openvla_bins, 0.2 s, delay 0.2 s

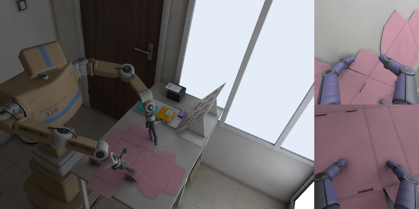R -180 358 1499, 27 32 91, 79 46 -40, 89, tips 0 -53 146, 0 52 146. L -21 236 1638, 13 96 26, 33 20 -92, 53, tips 0 36 146, 0 -34 147. Base. Camera 1297, 10 -74 -66

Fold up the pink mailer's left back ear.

128 128 128 128 128 128 150 128 128 128 128 127 128 126 131 125 128 128 128 111 128 128 128 128 127 128 128 128 128
